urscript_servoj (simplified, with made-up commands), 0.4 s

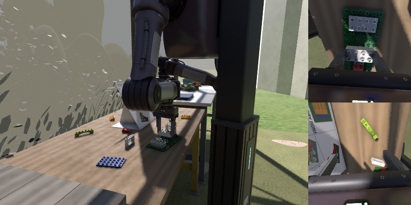R joints -6 10 -14 119 23 -112 62, 391 -198 912, 0 0 -100, -93 -36 0, 110. L joints -10 22 -67 113 38 -89 130, 199 16 795, 0 0 -100, 99 17 0, 62. Torso joints 810. Base. Camera -350 677 1106, 67 -71 -19, -73 -68 -1
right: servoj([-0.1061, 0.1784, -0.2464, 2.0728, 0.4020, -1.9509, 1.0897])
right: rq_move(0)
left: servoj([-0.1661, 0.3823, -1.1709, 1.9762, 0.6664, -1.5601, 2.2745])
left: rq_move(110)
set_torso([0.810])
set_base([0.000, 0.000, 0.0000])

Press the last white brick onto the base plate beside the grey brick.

left: servoj([-0.1888, 0.3784, -1.1513, 1.9513, 0.6690, -1.5200, 2.2615])
left: rq_move(133)
set_base([0.000, 0.000, 0.0001])
